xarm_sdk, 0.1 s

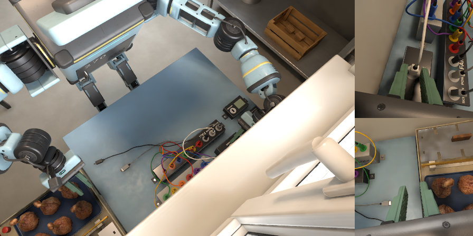R 476 -335 197, 57 6 -82, 10 -99 0, 23. L 674 179 86, 0 -71 -70, -100 0 0, 22. Base. Camera 722 -190 991, -28 27 -92, 65 76 3
right.set_servo_cartesian([475.8, -335.0, 196.8, 179.9, -34.9, 5.8])
right.set_gripper_position(176)
left.set_servo_cartesian([674.1, 178.7, 86.1, -179.6, -45.2, -90.1])
left.set_gripper_position(168)
base.move(0.0, 0.0, 0.0)

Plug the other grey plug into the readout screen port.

right.set_servo_cartesian([475.8, -335.0, 196.6, 179.9, -34.9, 5.8])
left.set_servo_cartesian([673.1, 185.8, 92.1, -179.7, -45.3, -90.0])
base.move(-0.1, 0.0, 0.0)
